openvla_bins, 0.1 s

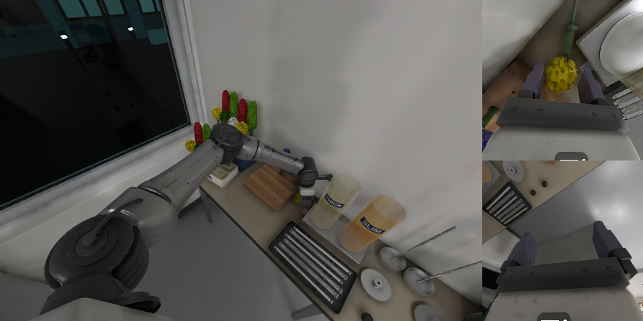R 439 287 136, 0 71 71, 41 65 -64, 94. L 279 156 765, 20 71 68, -11 70 -70, 59. Base. Head 66 45. Camera 700, 0 -71 -71

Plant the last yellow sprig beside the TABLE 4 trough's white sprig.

128 128 128 128 128 128 255 128 131 131 128 128 128 161 128 128 128 128 128
